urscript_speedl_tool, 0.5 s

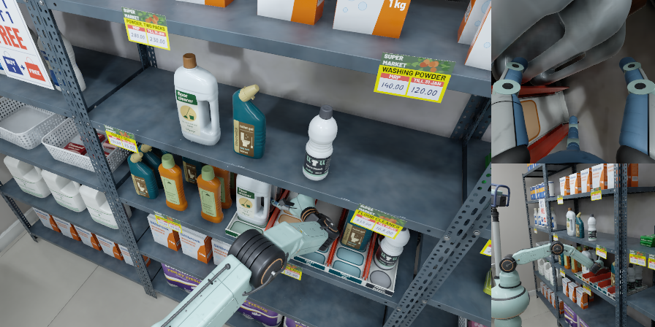R 158 940 864, -30 18 94, 80 -49 35, 142, tips 0 -81 147, 71 41 146, -71 41 147. Base. Camera 1071, 0 69 72, 100 0 0

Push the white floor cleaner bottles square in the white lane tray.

speedl(in_tool([-0.001, 0.004, 0.003, 0.00, 0.00, 0.00]), a=5)
rq_move(0)
set_thumb([0.000, -0.002, 0.000])
set_index([0.000, 0.000, 0.000])
set_middle([0.000, 0.000, 0.000])
set_base([0.000, 0.000, 0.000])
